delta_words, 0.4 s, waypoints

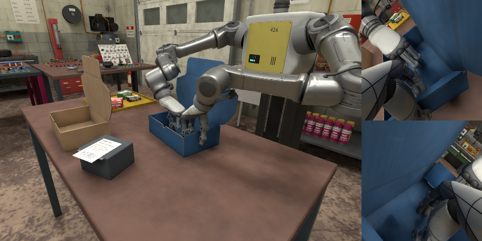R -7 366 779, 1 100 -1, 76 -1 -65, 31, tips 15 27 132, 25 73 134, 7 77 134, -11 44 70. L 61 342 653, 8 99 -12, 57 -14 -81, 36, tips 15 -26 133, 25 -78 135, 7 -79 135, -11 -45 66. Base. Camera 383, 0 38 93, 100 -1 0

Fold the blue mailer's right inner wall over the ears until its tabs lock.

R right 1 down 15 away 2 tipaway 0 open 7t499497501i500505501m500501501r500500500 L near 3 tipaway 0 close 18t498484497i500510499m500513497r500500499 B500500500
